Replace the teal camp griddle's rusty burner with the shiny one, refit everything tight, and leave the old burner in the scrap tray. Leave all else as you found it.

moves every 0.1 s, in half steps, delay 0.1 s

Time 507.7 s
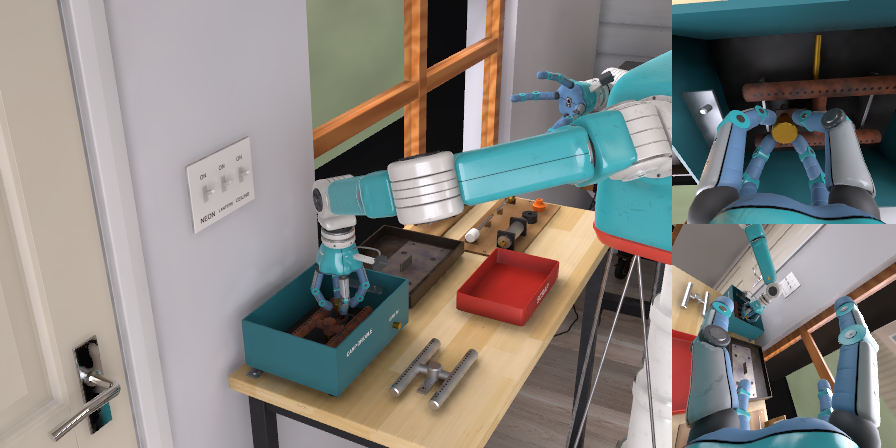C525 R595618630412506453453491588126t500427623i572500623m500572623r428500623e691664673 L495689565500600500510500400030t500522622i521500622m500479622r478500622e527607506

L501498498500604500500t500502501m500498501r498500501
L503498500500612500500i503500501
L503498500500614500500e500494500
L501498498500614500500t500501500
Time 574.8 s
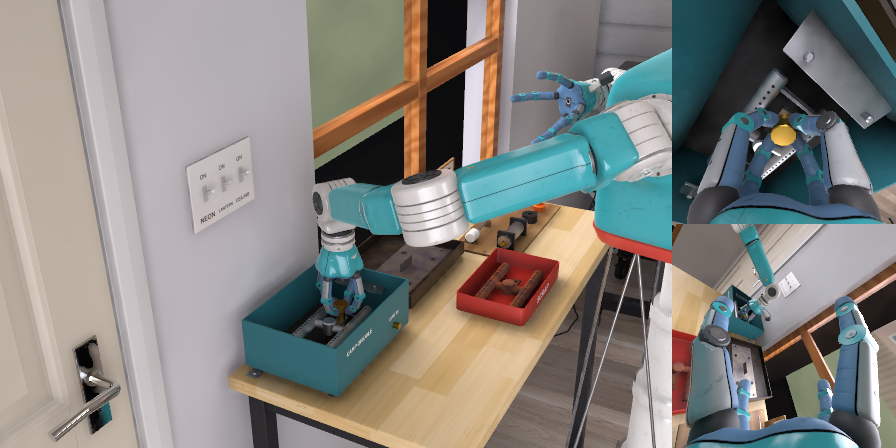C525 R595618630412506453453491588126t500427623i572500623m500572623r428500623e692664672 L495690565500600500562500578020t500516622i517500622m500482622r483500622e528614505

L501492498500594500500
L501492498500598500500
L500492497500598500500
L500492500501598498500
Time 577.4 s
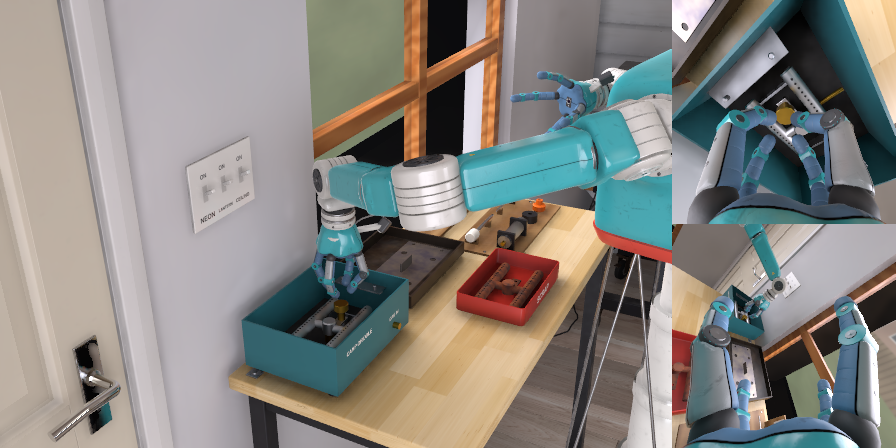C525 R595618630412506453453491588126t500427623i572500623m500572623r428500623e692664672 L497677568500600500592500460028t500519622i520500623m500478623r479500623e527606504

L550466582500474500500t500498499i495500498m500506498r506500498e487496552
L554486590498472499500t500490496i485500493m500515493r515500493
L556498594498470499500t500500501i499500500m500501500r500500501
L556500594500470500500i504500502r497500502
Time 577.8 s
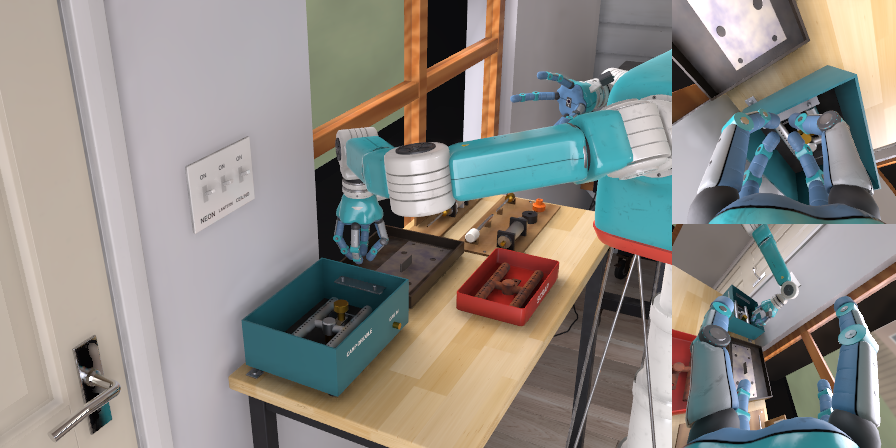C525 R595618630412506453453491588126t500427623i572500623m500572623r428500623e692664673 L508673587500600499598500480012t500514621i511500620m500488620r488500620e525608518

L555510591500470500500
L555522591500468500500
L552534589502470501500
L551546583502472501500r499500500
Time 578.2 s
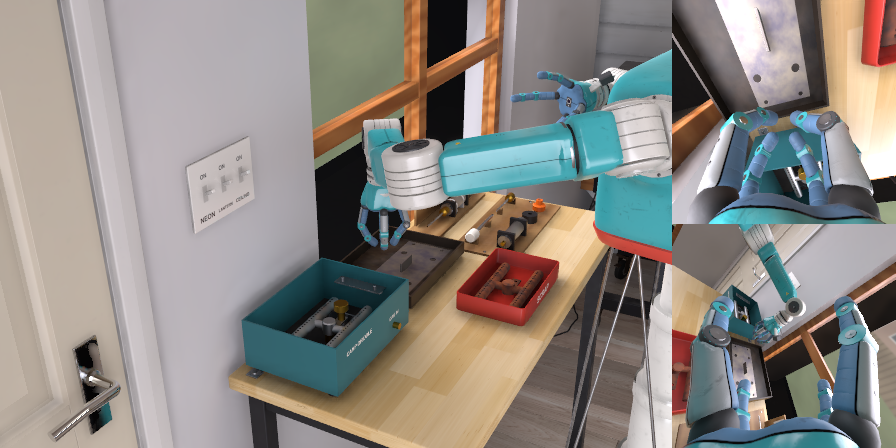C525 R595618630412506453453491588126t500427623i572500623m500572623r428500623e692664673 L519678607500600499600500503023t500519624i519500623m500482623r482500623e526613536

L547550578500474500500
L544548573500476500500
L533544553500482500500
L520536531502488501500
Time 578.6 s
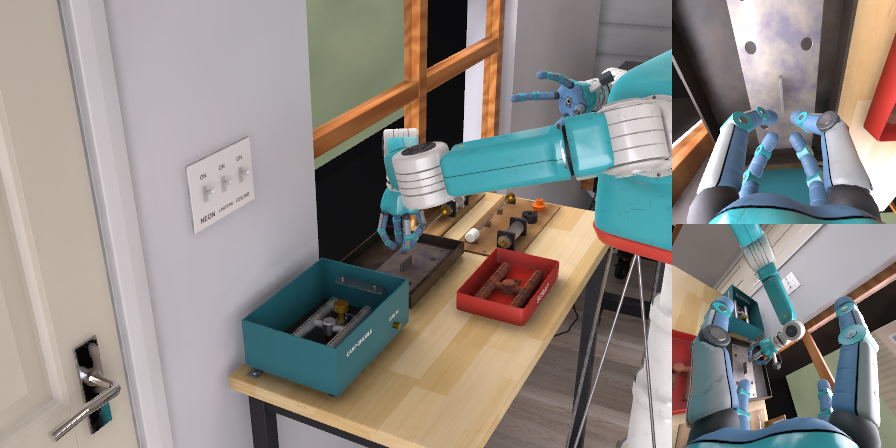C525 R595618630412506453453491588126t500427623i572500623m500572623r428500623e692664673 L528688623500600499598500520024t500519624i519500623m500482623r481500623e532621552

L509520511
L503506502
L501500498
L501498498
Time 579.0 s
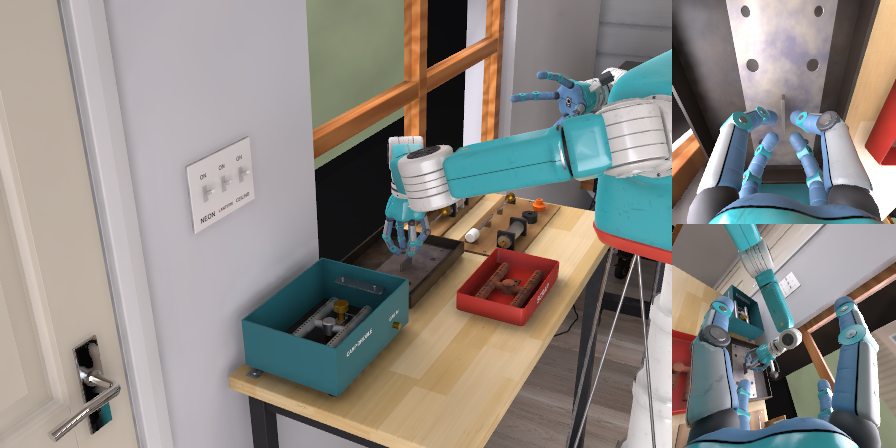C525 R595618630412506453453491588126t500427623i572500623m500572623r428500623e692664673 L529692625500600500597500522024t500519624i519500623m500482623r481500623e534622554

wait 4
L500496500
hold
hold
hold
L500510500
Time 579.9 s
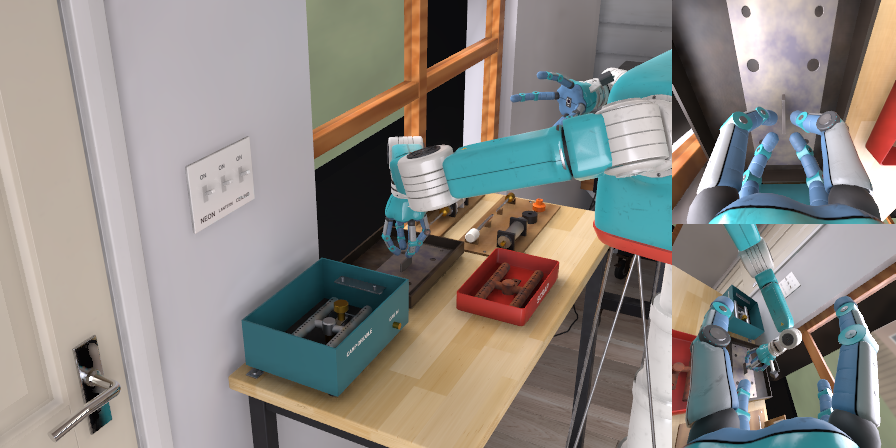C525 R595618630412506453453491588126t500427623i572500623m500572623r428500623e692664673 L529692625500600500597500522024t500519624i519500623m500482623r481500623e534622554

L502522501
L502528501500498500500
L500524500t500495500i496500500m500504500r504500500
L501520498t500494500i495500500m500505500r505500500
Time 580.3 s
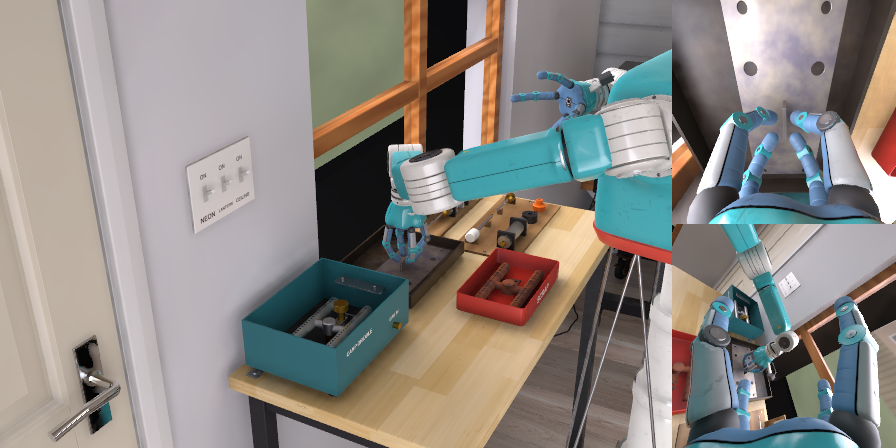C525 R595618630412506453453491588126t500427623i572500623m500572623r428500623e692664673 L529697625500600500597500523023t500518624i519500623m500482623r482500623e535625555

L501514498t500494500i495500500m500505500
Lt500494500i495500500m500506500r505500500
Lt500494500i495500500m500505500r505500500
Lt500499499i495500500m500506500r505500500
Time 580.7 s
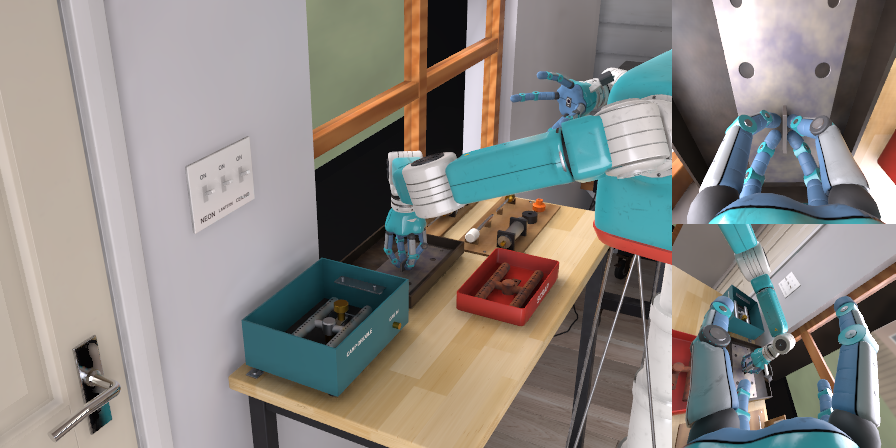C525 R595618630412506453453491588126t500427623i572500623m500572623r428500623e692664673 L529699625500600500597500523009t500511624i513500623m500488624r487500623e536626555

Li494500500m500506500r505500500
Li494500500m500501499
Lt500489495i489500493m500512492r512500493
Lt500475484i470500475m500531474r531500474
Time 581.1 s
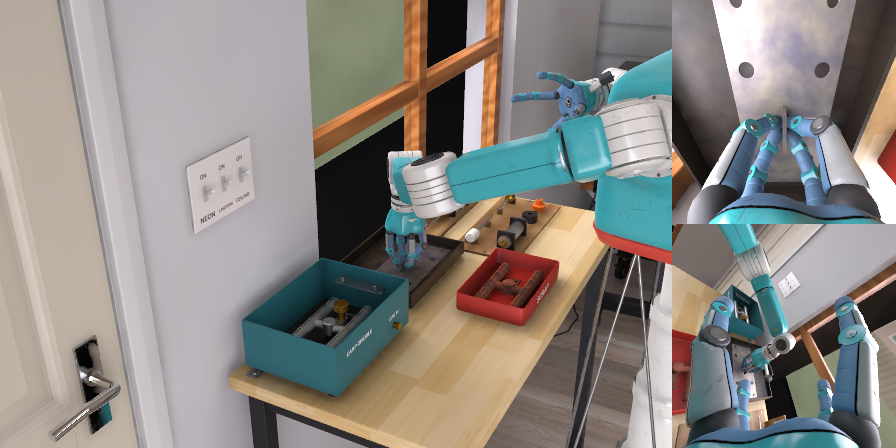C525 R595618630412506453453491588126t500427623i572500623m500572623r428500623e692664673 L529699625500600500597500523007t500511623i509500624m500491623r490500624e536626555

Lt500466471i460500453m500541454r542500452
L503494500t500466467i459500448m500542448r542500447
L503480500t500467468r541500448
L500464500
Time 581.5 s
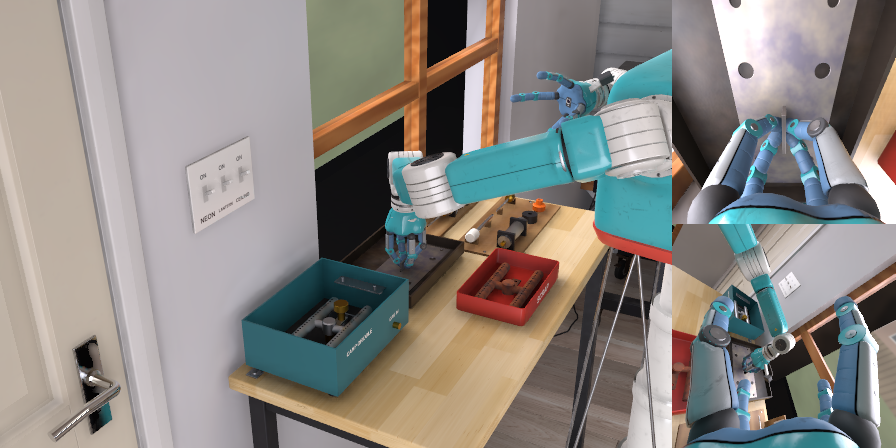C525 R595618630412506453453491588126t500427623i572500623m500572623r428500623e692664673 L529698625500600500597500523001t500507622i508500622m500492622r492500622e536626555

L500452500t500468469
L501442496
L493424483
L483412468
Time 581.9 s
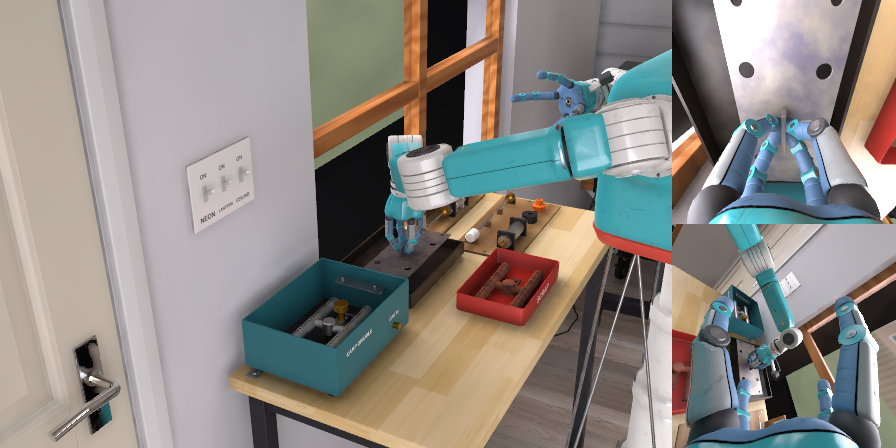C525 R595618630412506453453491588126t500427623i572500623m500572623r428500623e692664673 L528687624500600500597500523001t500507622i508500622m500492622r492500622e532620552

L477410457
L471414447
L463436432
L456460420497502500500
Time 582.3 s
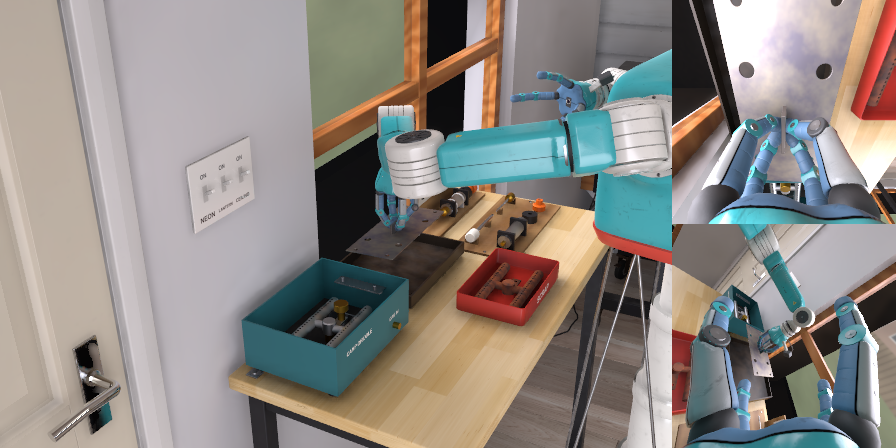C525 R595618630412506453453491588126t500427623i572500623m500572623r428500623e692664673 L521670612500600500597500523001t500507622i508500622m500492622r492500622e526610540

L452480412
L451490411
L451496411t500468470i460500447r541500447
L451496411
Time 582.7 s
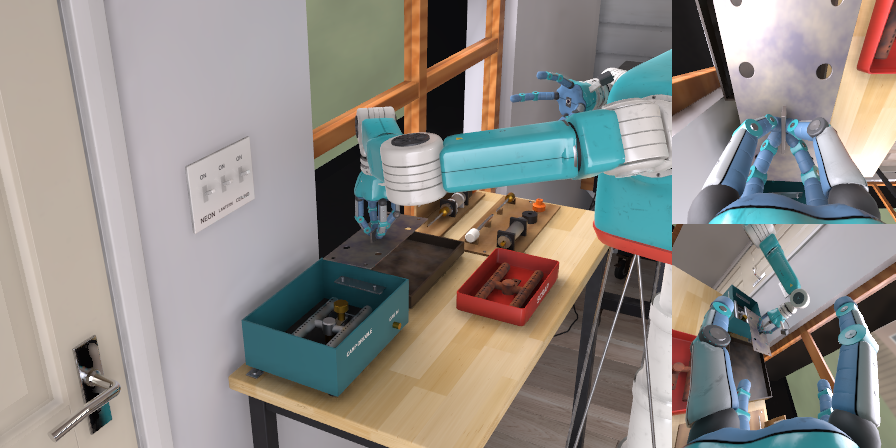C525 R595618630412506453453491588126t500427623i572500623m500572623r428500623e692664673 L511668593500600499597501522001t500507622i508500622m500492622r492500622e525607523

L451494411
L449494410499500502500
L449496410
L451496411
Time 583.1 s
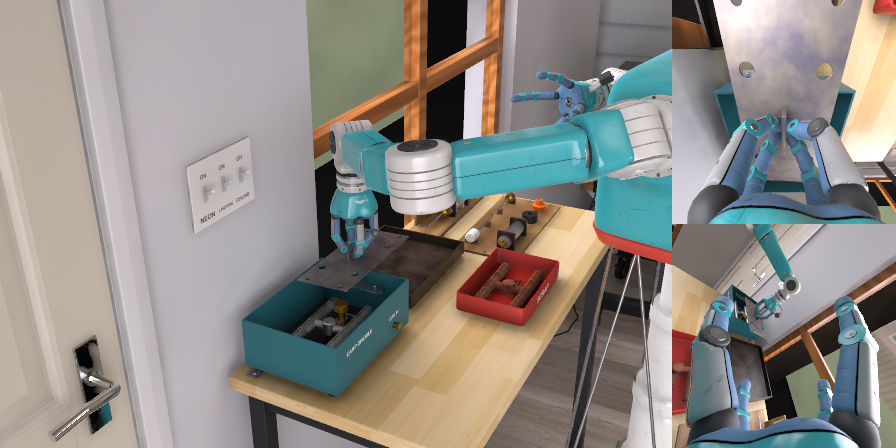C525 R595618630412506453453491588126t500427623i572500623m500572623r428500623e692664673 L499668573499600498597501522001t500507622i508500622m500492622r492500622e526603508

L454500416
L459508424
L470524446
L483536468t500469471
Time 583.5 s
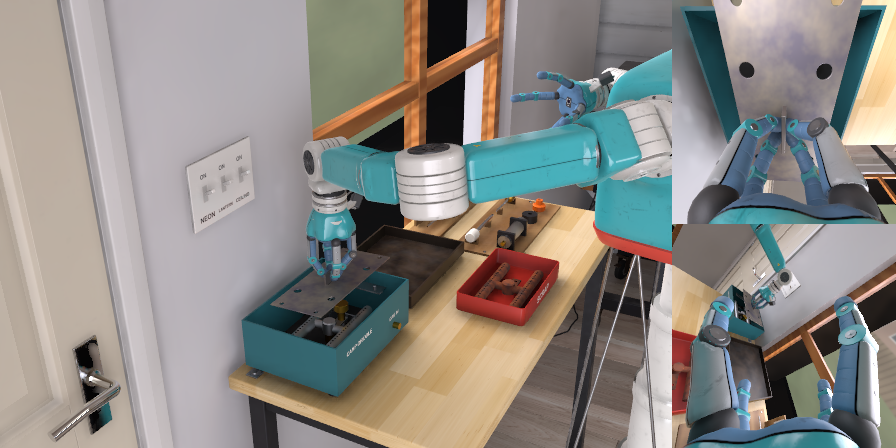C525 R595618630412506453453491588126t500427623i572500623m500572623r428500623e692664673 L490672558499600498597501522001t500507622i508500622m500492622r492500622e529602499

L494538488
L500530497
L503514500
L503502500
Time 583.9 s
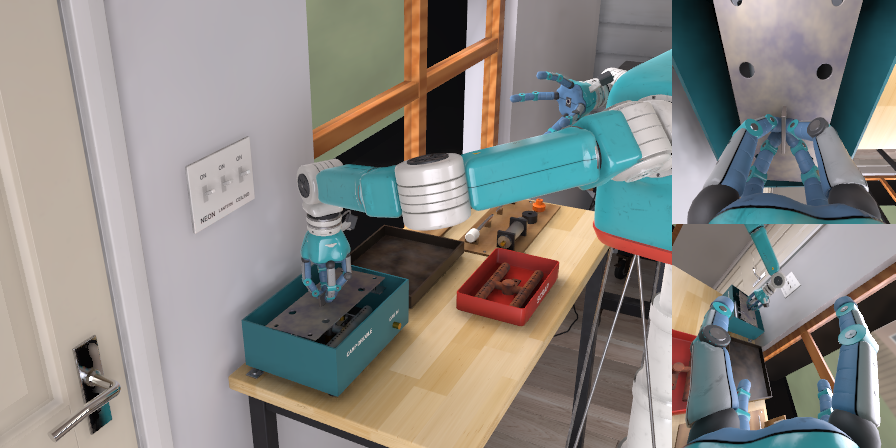C525 R595618630412506453453491588126t500427623i572500623m500572623r428500623e692664673 L489679556499600498597501522001t500507622i508500622m500492622r492500622e529605499

hold
hold
L503498500500500503500
L503500500500498503500
L502500497500498503500
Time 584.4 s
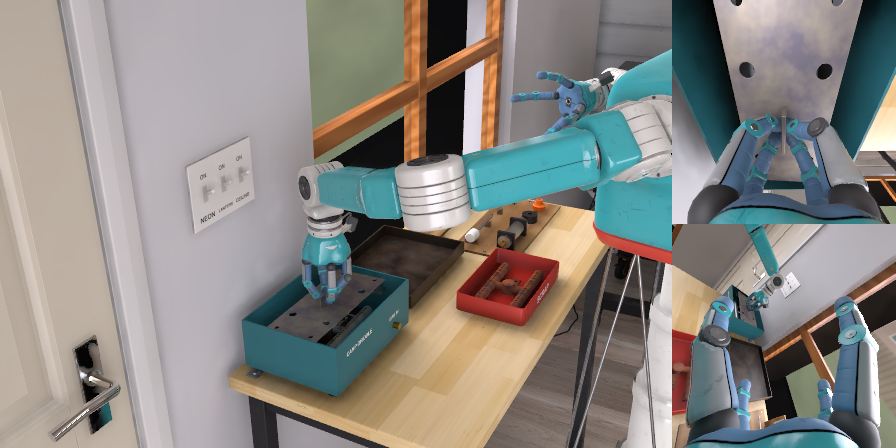C525 R595618630412506453453491588126t500427623i572500623m500572623r428500623e692664673 L489680556498600498597502523001t500507622i508500622m500492622r492500622e529606499

L501500498502498504500
L503500500502498504500t500469472r541500446
L503500500502498504500
L503502500
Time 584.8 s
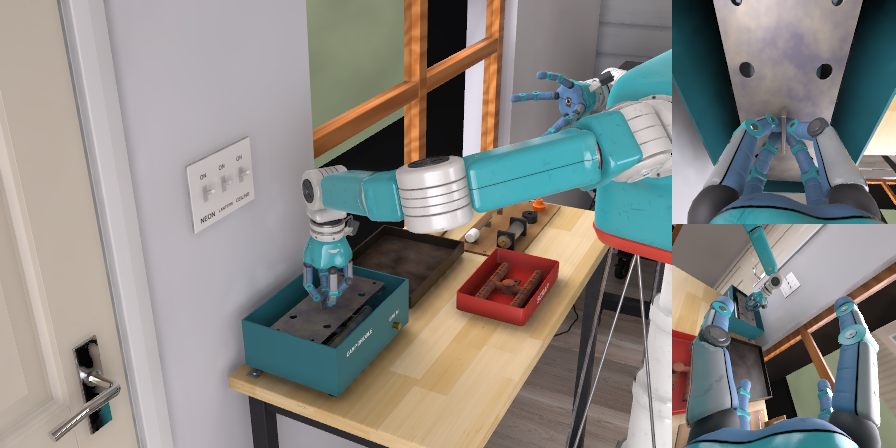C525 R595618630412506453453491588126t500427623i572500623m500572623r428500623e692664673 L489681556496600499597504524001t500507622i508500622m500492622r492500622e529606498

L501504498500500503500
L501504498
L503506500
L503506500
